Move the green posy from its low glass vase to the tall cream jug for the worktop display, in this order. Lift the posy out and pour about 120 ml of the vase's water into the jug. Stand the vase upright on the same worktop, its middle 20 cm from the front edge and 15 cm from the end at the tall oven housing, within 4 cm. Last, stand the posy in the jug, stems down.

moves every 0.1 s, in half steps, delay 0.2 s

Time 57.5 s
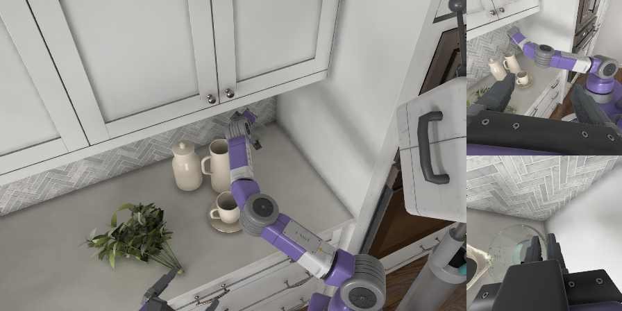C547 R503750530514550586566431529014e509731407 L473694338544536582580525446094e517679265

hold
hold
hold
hold
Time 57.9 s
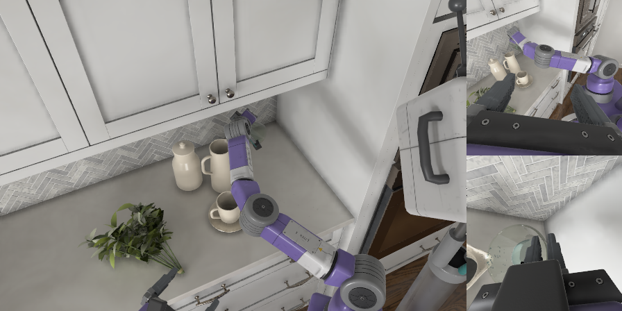C547 R503750530514550586566431529014e509731407 L473694338544536582580525446094e517679265

hold
hold
hold
hold
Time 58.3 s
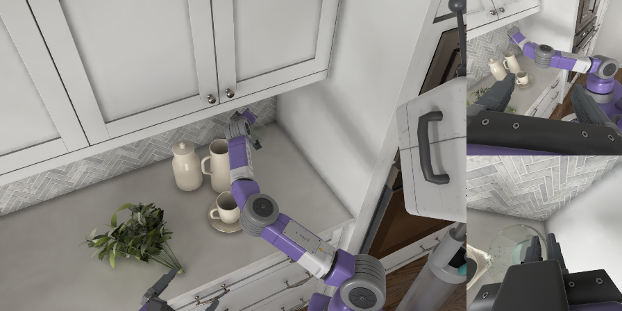C547 R503750530514550586566431529014e509731407 L473694338544536582580525446094e517679265

hold
hold
hold
hold
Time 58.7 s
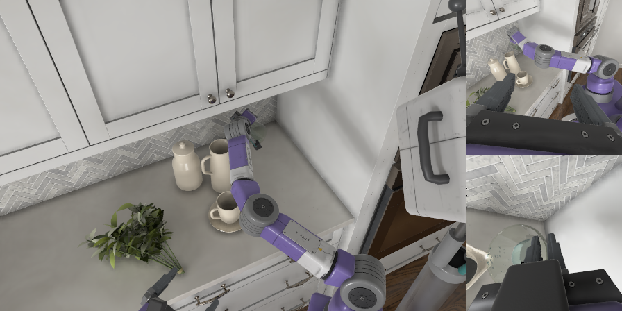C547 R503750530514550586566431529014e509731407 L473694338544536582580525446094e517679265

hold
hold
hold
hold
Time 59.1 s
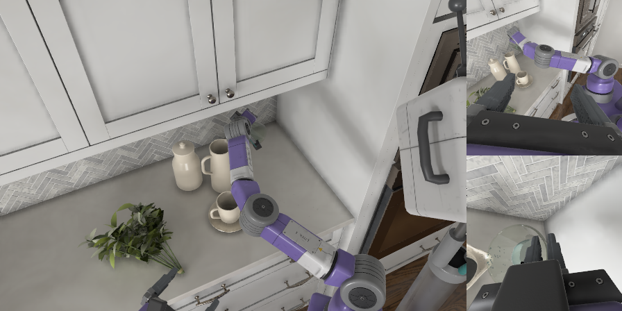C547 R503750530514550586566431529014e509731407 L473694338544536582580525446094e517679265

hold
hold
hold
hold
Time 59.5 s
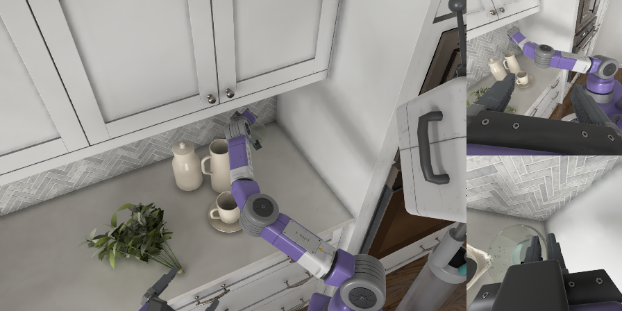C547 R503750530514550586566431529014e509731407 L473694338544536582580525446094e517679265

hold
hold
R513502491498502506500e501482492
R529508484495504514500
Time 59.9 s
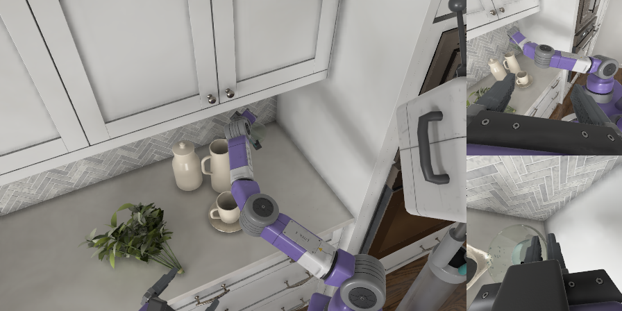C547 R503750530514550586566431529014e509731407 L473694338544536582580525446094e517679265

R548512476494508520500
R561518469492512525500
R569528463488514529500
R573536462488514529500
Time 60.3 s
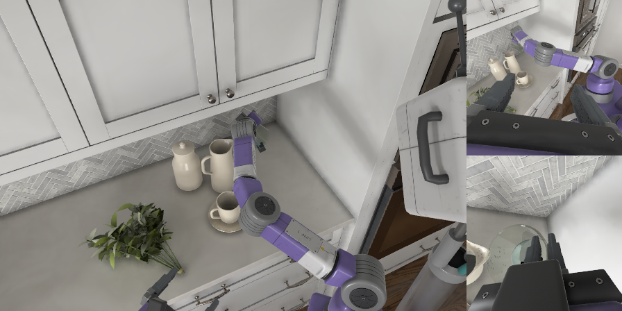C547 R510753526512554583575440528014e509723402 L473694338544536582580525446094e517679265

R573546462490514529500
R571554461490512529500e546430500
R571558463488512529500e563424511
R569558463488512527500e577426520
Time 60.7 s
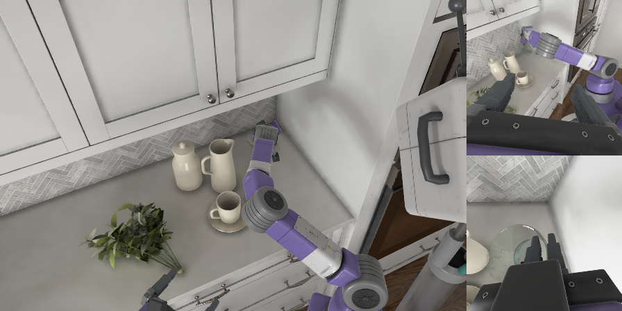C547 R525762519507563577589461524014e516710400 L473694338544536582580525446094e517679265

R569558463490512527500e594430529
R567560463490512529500e611436537
R567560463488510527500e590462535
R563560465488510525500
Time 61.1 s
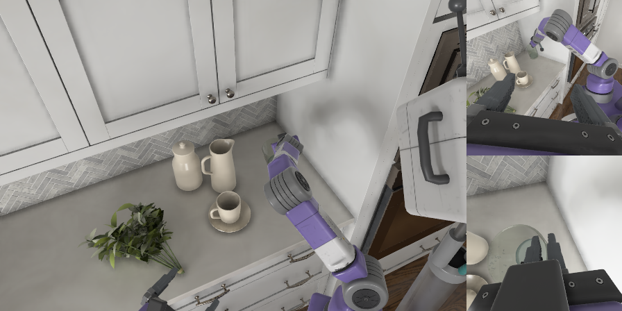C547 R540775511500570572597482518014e535695406 L473694338544536582580525446094e517679265

R553562470493508517500
R542560477497504512500
R533560483500502506500
R529556486
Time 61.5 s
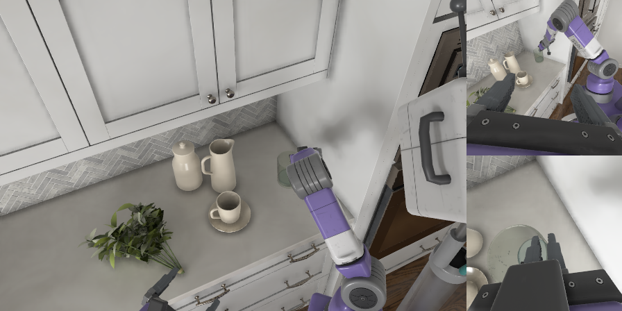C547 R553788505493574567599498513014e537698412 L473694338544536582580525446094e517679265

R519546489e474542522
R508534495e483532517
R502524496e489522511
R500516498e493516508
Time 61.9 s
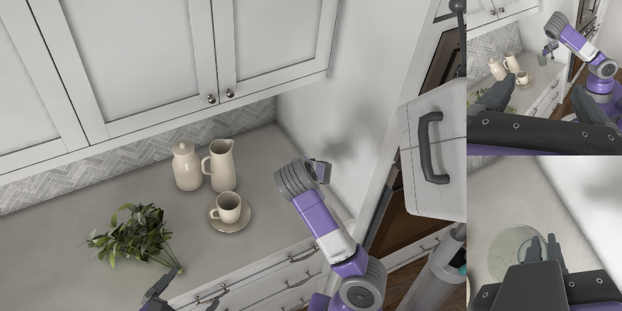C547 R558800503492574567599500512014e532707417 L473694339544536582580525446094e517679265

R500506498
R500500498
hold
hold
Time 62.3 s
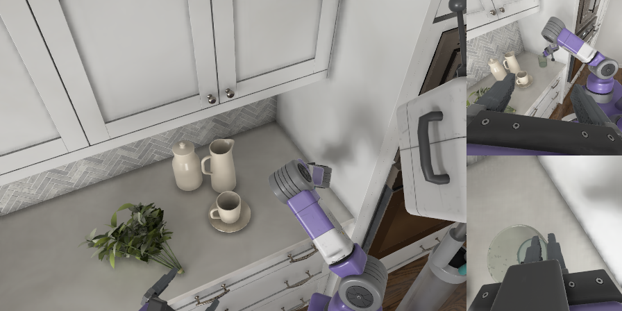C547 R558803502492574567599500512014e530709418 L473694338544536582580525446094e517679265

hold
hold
hold
hold
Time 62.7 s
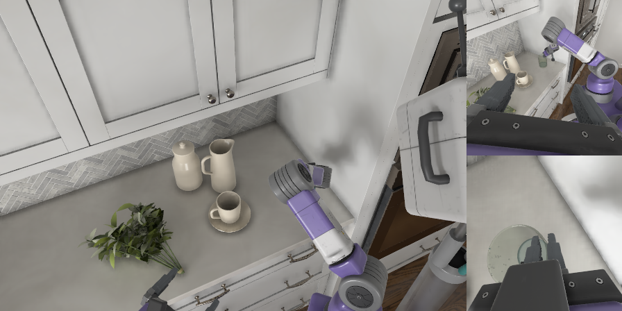C547 R558803502492574567599500512014e530709418 L473694338544536582580525446094e517679265

hold
hold
hold
hold
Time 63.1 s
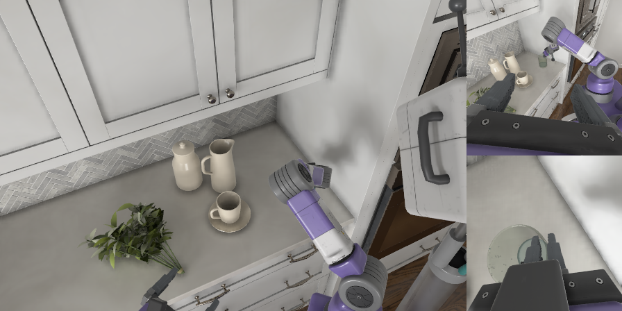C547 R558803502492574567599500512014e530709418 L473694338544536582580525446094e517679265

hold
hold
hold
hold
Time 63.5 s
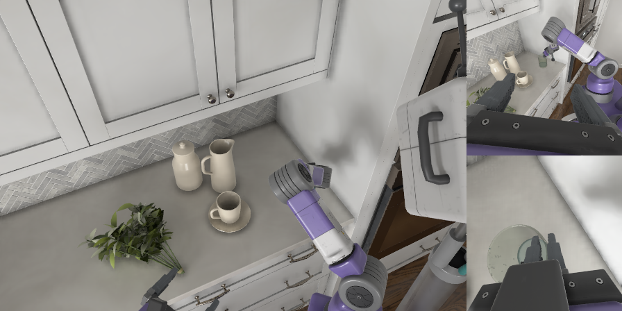C547 R558803502492574567599500512014e530709418 L473694338544536582580525446094e517679265

hold
hold
hold
hold
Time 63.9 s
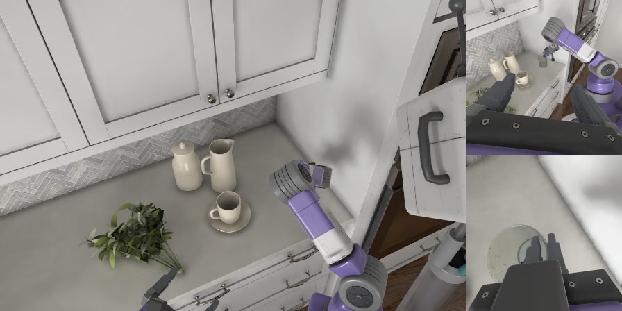C547 R558803502492574567599500512014e530709418 L473694338544536582580525446094e517679265

hold
hold
hold
hold
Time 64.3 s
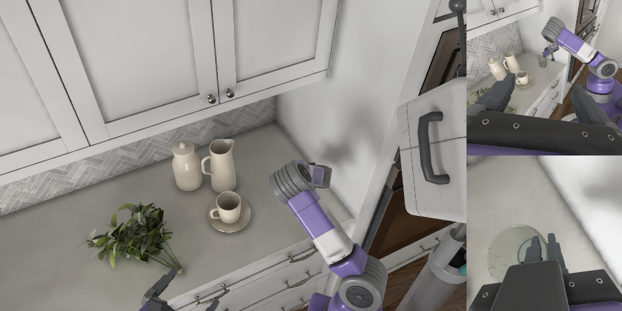C547 R558803502492574567599500512014e530709418 L473694338544536582580525446094e517679265

hold
hold
hold
hold
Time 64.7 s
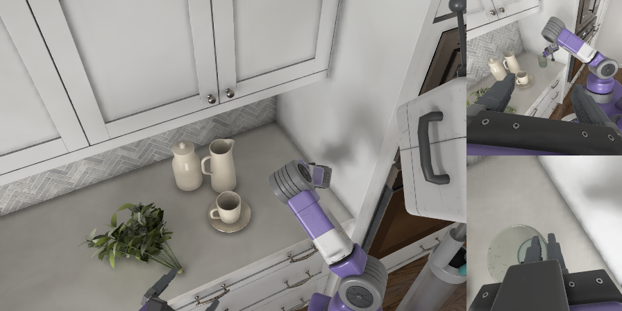C547 R558803502492574567599500512014e530709418 L473694338544536582580525446094e517679265

hold
hold
hold
hold
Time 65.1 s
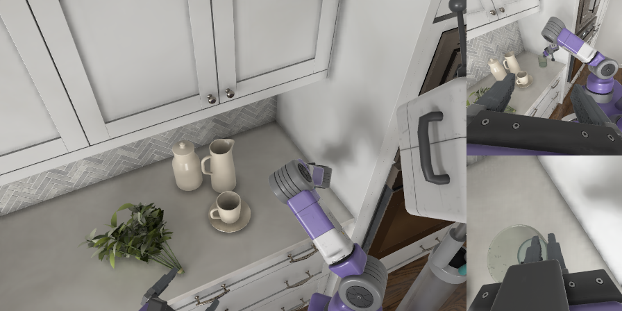C547 R558803502492574567599500512014e530709418 L473694338544536582580525446094e517679265

hold
hold
hold
hold
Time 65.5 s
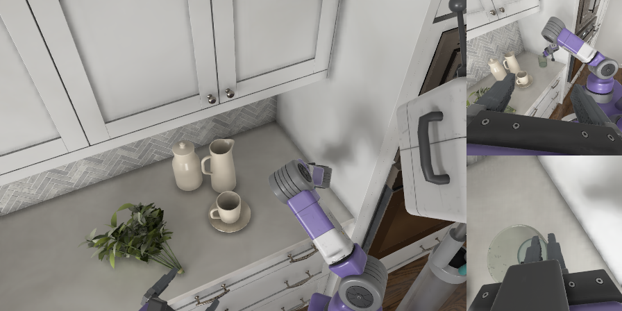C547 R558803502492574567599500512014e530709418 L473694338544536582580525446094e517679265

R500500500500500500540
hold
hold
hold
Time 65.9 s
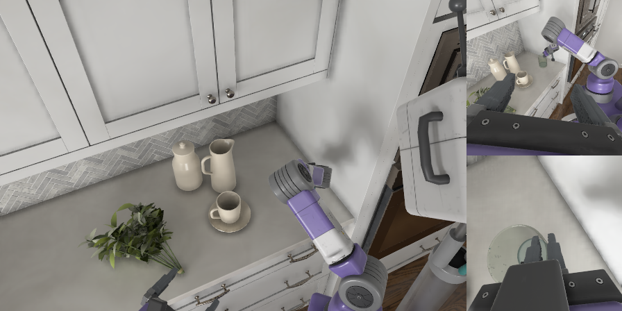C547 R558803502492574567599500512014e530709418 L473694338544536582580525446094e517679265

hold
hold
hold
hold
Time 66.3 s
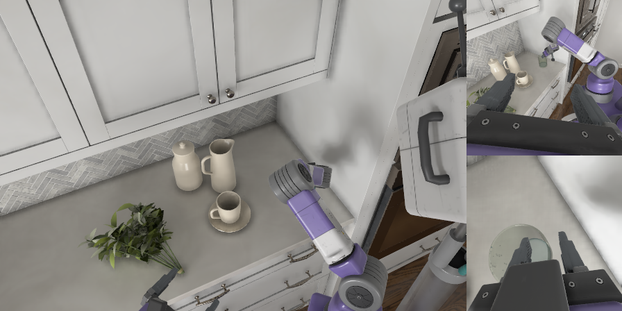C547 R558803502492574567599500512054e530709418 L473694338544536582580525446094e517679265

R500496500
R500480498
R500460496
R500442494
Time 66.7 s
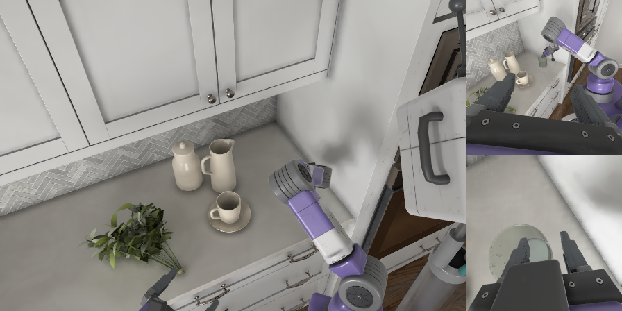C547 R558802502492574567599500512054e531708417 L473694338544536582580525446094e517679265

R496430494500498502500e541436465
R483428491500496502500e545434457
R461434485500490504504e548438454
R428448474499482508500e538450455
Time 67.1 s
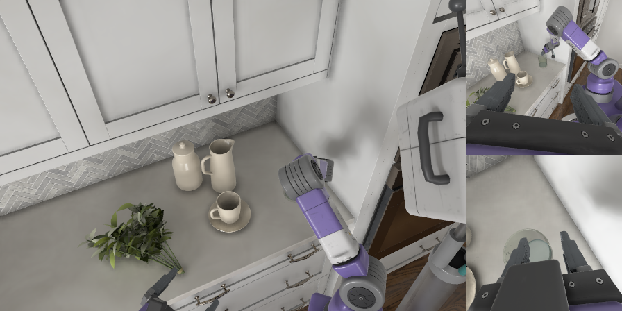C547 R557789501491574567599501513054e540695410 L473694338544536582580525446094e517679265

R404462468499476510507e527462458
R392470465499474510500e523470464
R391472463497474512500e524474472
R391474459495474512500e522478478
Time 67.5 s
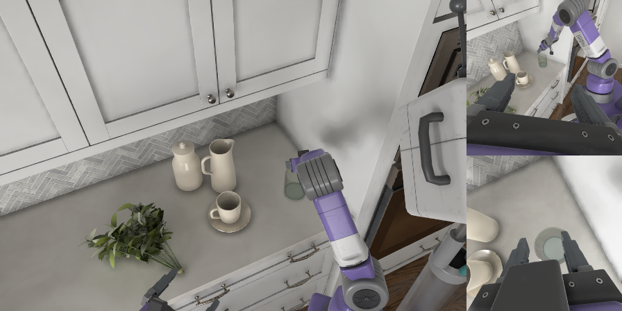C547 R541779495478573565596506527061e547686401 L473694338544536582580525446094e517680265

R391476457495472512504e518484481
R391482455493472511500e509492487
R393486454491474509500e497496488
R394488450489474509500e483500487
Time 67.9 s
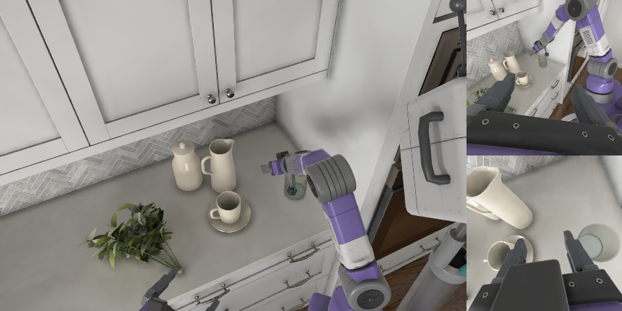C547 R518773486459572556588515545065e550682397 L473694338544536582580525446094e517679265

R394490446489472509505e473504486
R396494442487472507500
R398496442488474505500
R400500440486474503500
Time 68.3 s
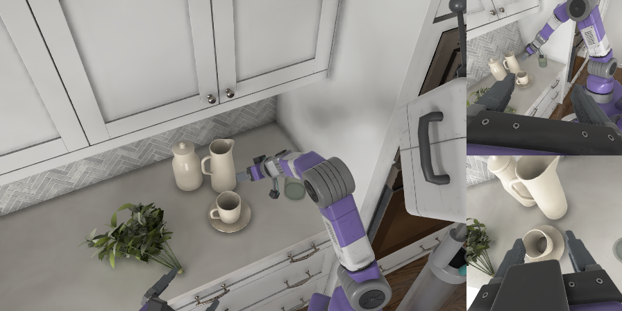C547 R495771475445573541577524560070e545683394 L473694338544536582580525446094e517679265

R403502436486472501504
R405504432486472499500
R409506429486474497500
R412508425485474493500
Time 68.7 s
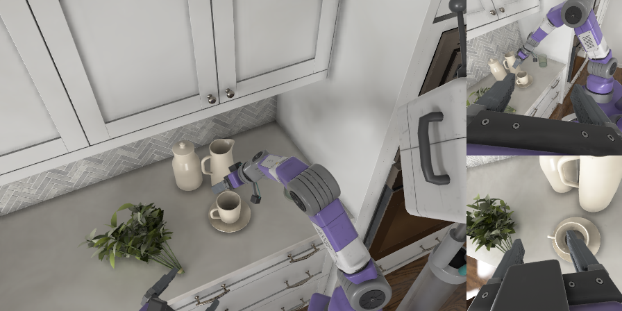C547 R474771461438576521563532571074e535687391 L473694338544536582580525446094e517679265

R414508423485472491504
R420510421487472489500
R424514420489474487500
R432520426491478487500
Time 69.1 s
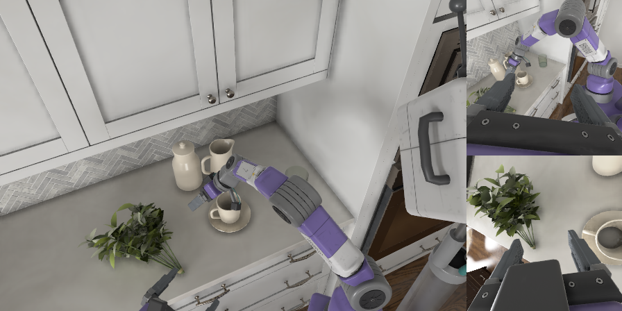C547 R456773445441581501550536578078e525693387 L473694338544536582580525446094e517679265

R441528439493484489500
R457532465496492496500
R473530486
R490518499
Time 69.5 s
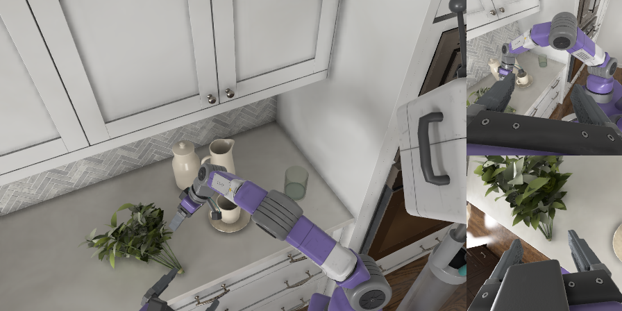C547 R442778430449585488542537583078e516701384 L473694338544536582580525446094e517679265

hold
R500500500500500500500
hold
hold
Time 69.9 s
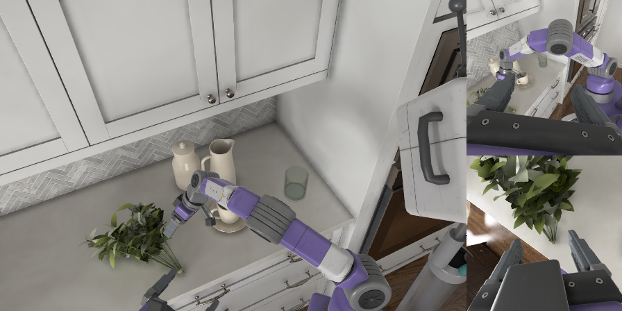C547 R440781429449585487542537583078e514702384 L473694338544536582580525446094e517679265

hold
hold
hold
hold
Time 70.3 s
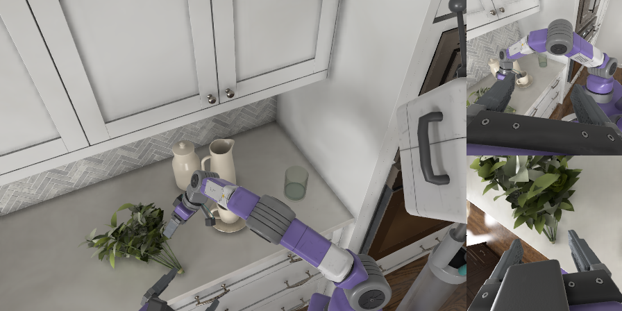C547 R440781429449585487542537583078e514702384 L473694338544536582580525446094e517679265

hold
hold
hold
hold
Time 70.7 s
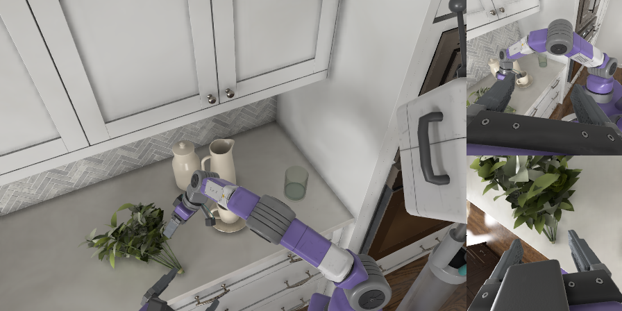C547 R440781429449585487542537583078e514702384 L473694338544536582580525446094e517679265

hold
hold
hold
hold
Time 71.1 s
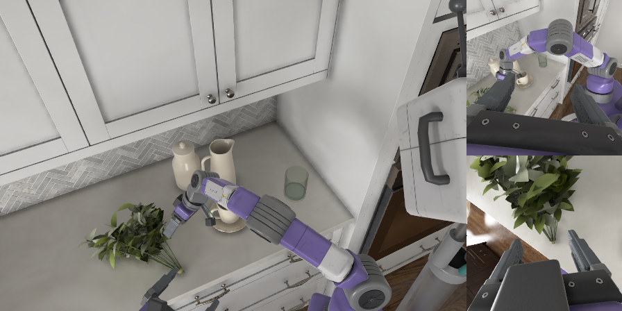C547 R440781429449585487542537583078e514702384 L473694338544536582580525446094e517679265

hold
hold
hold
hold
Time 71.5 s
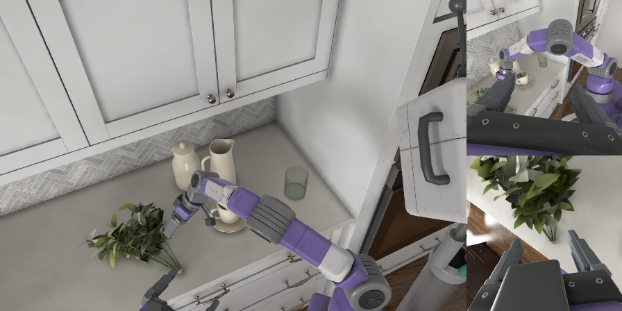C547 R440781429449585487542537583078e514702384 L473694338544536582580525446094e517679265

hold
hold
hold
hold
